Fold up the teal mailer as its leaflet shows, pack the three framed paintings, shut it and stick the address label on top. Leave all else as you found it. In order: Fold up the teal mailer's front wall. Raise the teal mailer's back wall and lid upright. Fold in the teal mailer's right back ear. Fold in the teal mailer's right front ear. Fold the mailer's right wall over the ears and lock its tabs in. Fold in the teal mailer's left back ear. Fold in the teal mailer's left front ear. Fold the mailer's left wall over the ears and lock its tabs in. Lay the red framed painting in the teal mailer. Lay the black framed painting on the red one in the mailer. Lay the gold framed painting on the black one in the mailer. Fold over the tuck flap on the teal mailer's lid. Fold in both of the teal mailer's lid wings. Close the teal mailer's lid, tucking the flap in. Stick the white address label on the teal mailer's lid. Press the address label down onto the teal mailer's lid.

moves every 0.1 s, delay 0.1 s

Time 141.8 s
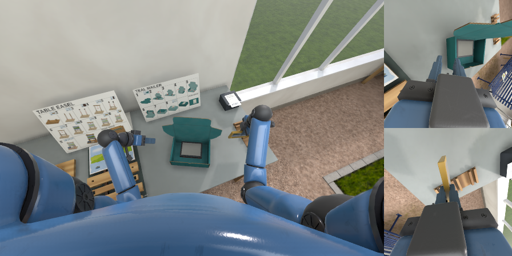C560 R572680343500598518497482598011e558651259 L448679336553579532584455471030e449652247

R471492457506510501500
R462494469507507501500
R453496482508504500500
R445499493508502500500
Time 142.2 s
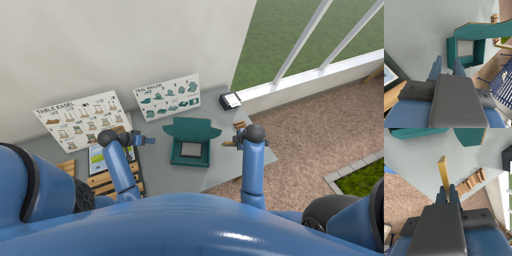C560 R558677330502596528508472596011e555652242 L447679336553579532584455471030e449652248

R441500500508501500500
R440501503508500501500
R439501504508499501500
R439500504508499500500
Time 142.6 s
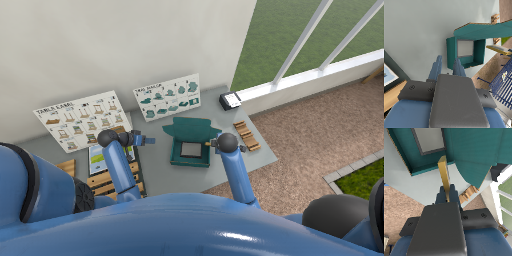C560 R529678330504591540509459591011e557652237 L447679336553579532584455471030e449652247

R441503504509500500500
R444508504510500500500
R452515505512499500500
R464523506513499500500
